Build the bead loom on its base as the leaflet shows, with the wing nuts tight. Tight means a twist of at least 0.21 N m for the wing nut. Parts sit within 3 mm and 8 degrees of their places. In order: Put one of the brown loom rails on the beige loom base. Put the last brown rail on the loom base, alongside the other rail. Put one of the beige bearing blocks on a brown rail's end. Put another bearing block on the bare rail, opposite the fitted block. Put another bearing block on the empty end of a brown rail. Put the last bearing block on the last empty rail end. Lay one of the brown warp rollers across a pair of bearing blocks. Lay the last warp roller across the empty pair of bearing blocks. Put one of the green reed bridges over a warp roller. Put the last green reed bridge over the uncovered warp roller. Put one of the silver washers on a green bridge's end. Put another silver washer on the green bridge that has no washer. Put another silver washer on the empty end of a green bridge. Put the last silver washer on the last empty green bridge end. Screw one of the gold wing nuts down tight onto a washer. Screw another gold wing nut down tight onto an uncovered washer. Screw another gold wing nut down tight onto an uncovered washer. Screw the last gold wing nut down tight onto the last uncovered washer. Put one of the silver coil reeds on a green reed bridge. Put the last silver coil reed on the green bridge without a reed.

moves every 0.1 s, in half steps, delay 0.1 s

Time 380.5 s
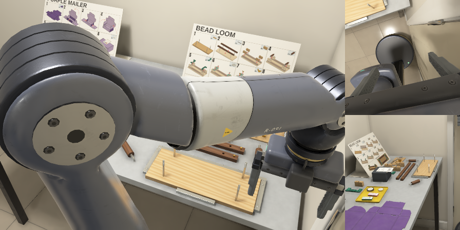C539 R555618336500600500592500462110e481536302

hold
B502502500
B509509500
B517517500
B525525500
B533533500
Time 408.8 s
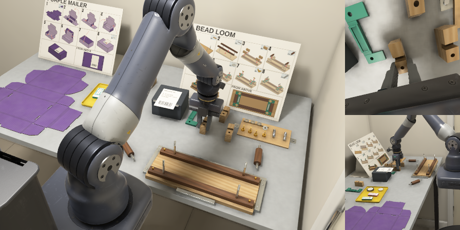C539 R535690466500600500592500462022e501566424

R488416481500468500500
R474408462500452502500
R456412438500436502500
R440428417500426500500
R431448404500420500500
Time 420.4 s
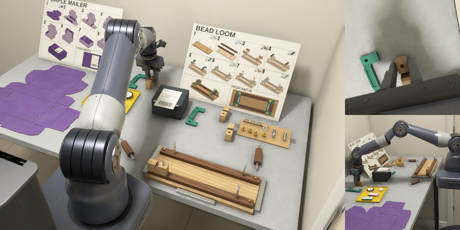C539 R484691545509598519590500457022e470598457

R500494498
R502474498502502500500
R502450496502506500500
R505426484500514500500
R509414467498522500500
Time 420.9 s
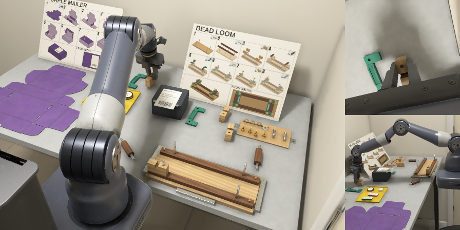C539 R484686545510598519589500455022e470594456

R517410440500530500500
R522418414500536500500
R526438393500540500500
R529458381498544500500
R531476377498546500500
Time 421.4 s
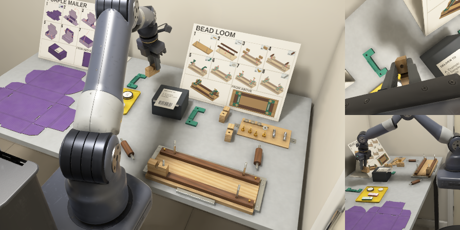C539 R489665527515598516573501431022e470570442

R531486375498548500500
R533494373498548500500
R530498371500550500500
R530500371500550500500
R531500373498550500500
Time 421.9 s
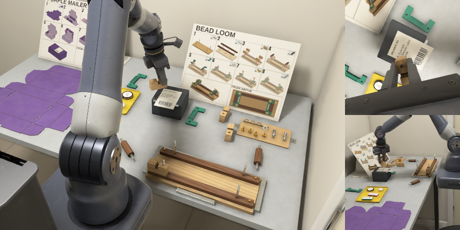C539 R497661493520598508536501407022e471552422

R531500373498550500500
R529500375498546500500
R531498373498544500500
R529498375498542498500
R528500383500538498500
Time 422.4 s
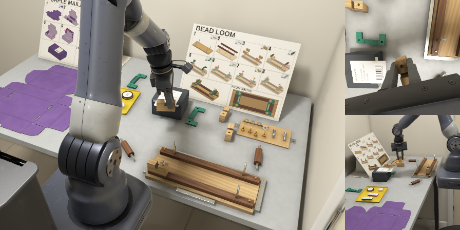C539 R505661459520598499492500400022e472543404

R525502393500532500500
R520508414498524500500
R516516432498518500500
R510522459498512500500
R504524482500508500500
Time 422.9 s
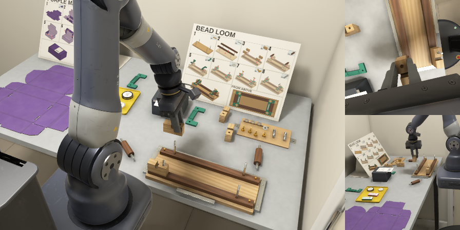C539 R511663432519598493465500406022e472539392

R502518496
hold
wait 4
R500500500
hold
hold
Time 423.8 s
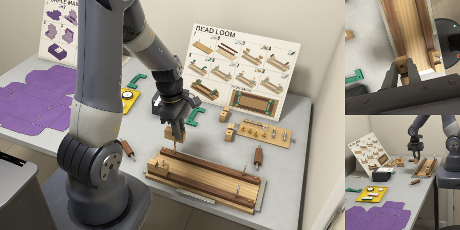C539 R512667430519598492461500408022e474540394

R500500500
R496500502
R492502503
R490502503
R488502503500502500500
R488502503
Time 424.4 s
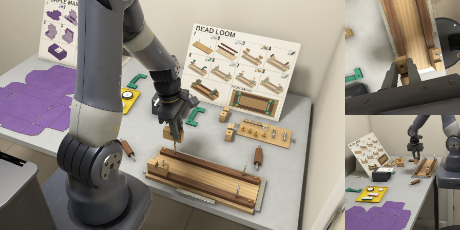C539 R510667431519598492461500408022e474540395

R490502503
R490502503
R492506503500502500500
R498510500
R500510498
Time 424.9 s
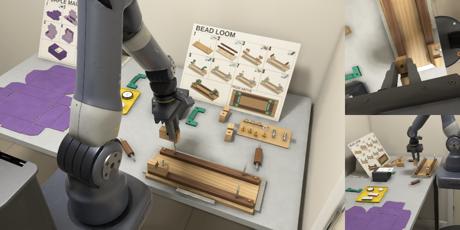C539 R507669432519598492460500408022e473541396

R500510498
R500510500
R500510500
R500510498
R500512498
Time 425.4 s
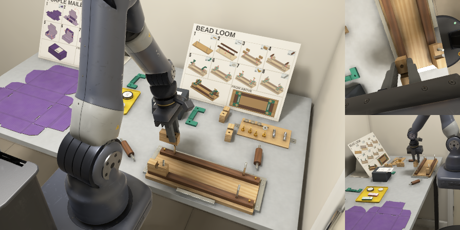C539 R507672432519598492460500409022e475542399

R500512500
R502510500
R500510498
R500510500
R500510500
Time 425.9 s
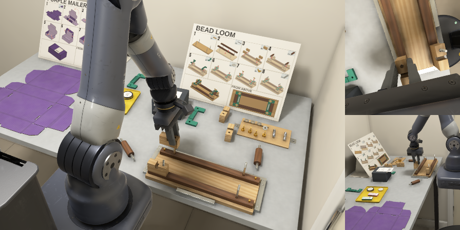C539 R507675432519598491460500409022e476543401

R500510500
R500512500
R500512500
R500510500
R500510500
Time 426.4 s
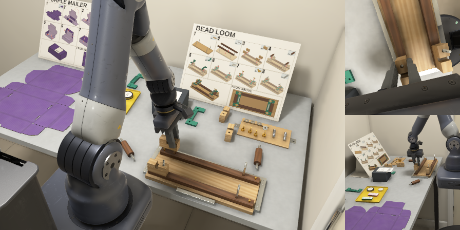C539 R507678432519598491460500409022e478544405

R500510500
R500510500
R500510500
R500512500
R500512500
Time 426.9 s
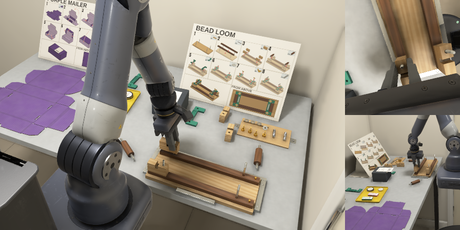C539 R507681432519598491460500409022e480546407

R500510500
R500510500
R500510500
R500508500
R500500500
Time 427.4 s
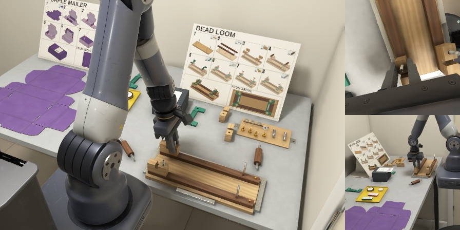C539 R507683432519598492460500409022e481547410

hold
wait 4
R500500500500500500510
hold
hold
hold
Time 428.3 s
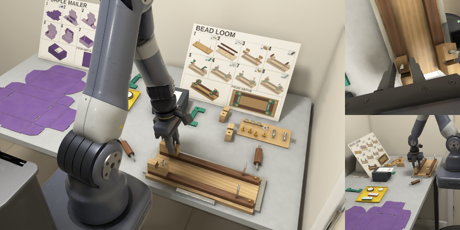C539 R507684432519598492460500409032e481547410

R500494498
R500474498500500502500
R500454500502498504500
R507436507503494506500
R520432522503484508500
R547456550503466508500
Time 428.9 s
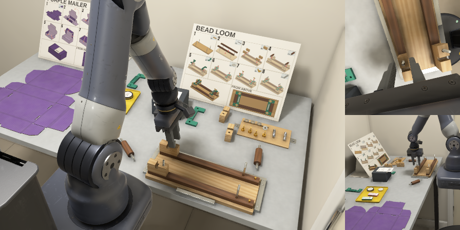C539 R508674433517598493462500408032e477543401

R571486576501448506500
R584500589499434506500
R585500591501426506500
R582500587501422506500
R582500585499420506500
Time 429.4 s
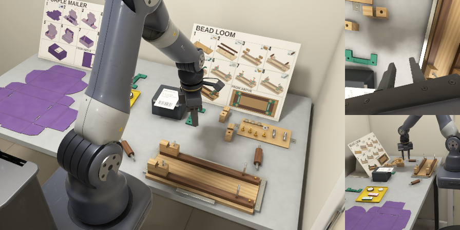C539 R526669453512599501511500401032e486547407

R582502587499418506500
R580506585498422504500
R573514576498432504500
R564526564496442502500
R544540546496456502500
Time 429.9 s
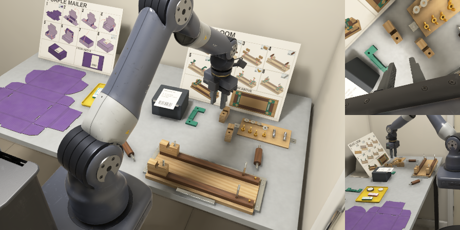C539 R548671476504600504574500433032e502563421

R525548528496468502500
R513542511496480502500
R504530502496490502500
R500514500498496500500
R498504500
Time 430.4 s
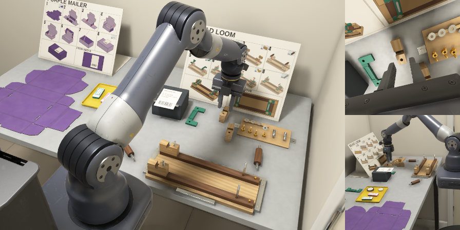C539 R555681483500600500590500456032e509577429

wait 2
R500498498
hold
R500498496
R500496496
hold
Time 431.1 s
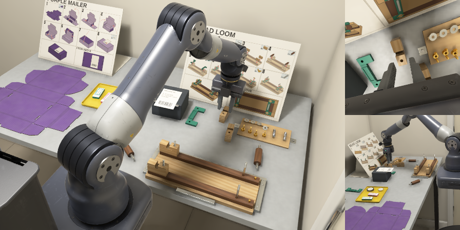C539 R555682483500600500590500456032e509577429

hold
R498502498
R496514498
R494526499
R496530498
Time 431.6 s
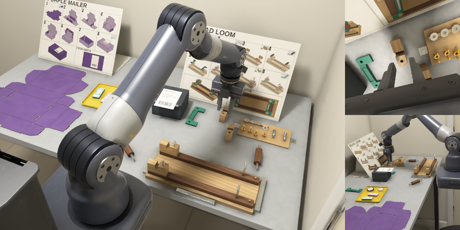C539 R555684483500600500590500456032e509577429

R498530498
R500522498
R500514498
hold
R498502498500502500468
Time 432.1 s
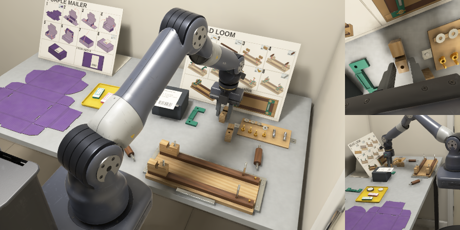C539 R555691483500600500590500456032e511581431

hold
hold
hold
R500494498
R500474498500502500500
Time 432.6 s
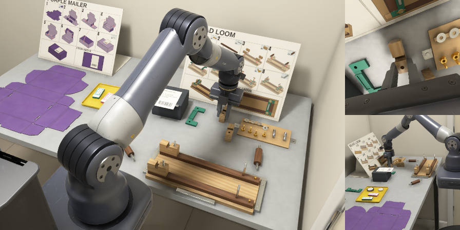C539 R554691483500600500589500455022e511581431

R499450494500508500500
R501426484500522500500
R503412470500534500500
R507412441500546500500
R510420413500556500500
